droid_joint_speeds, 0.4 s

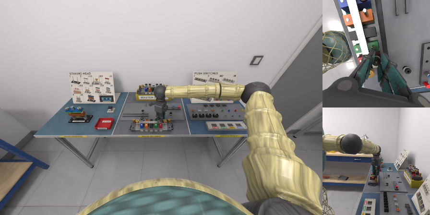R joints 92 41 80 111 -92 -82 17, 682 -105 80, 1 0 -100, 80 -60 1, 19. Torso joints 687. Head -10 42. Camera 132 -15 685, 73 -12 -67, -17 -99 0

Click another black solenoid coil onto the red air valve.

[-0.01, 0.00, -0.01, -0.01, -0.01, 0.02, 0.00, 0.90, -0.001, 0.00, 0.00]
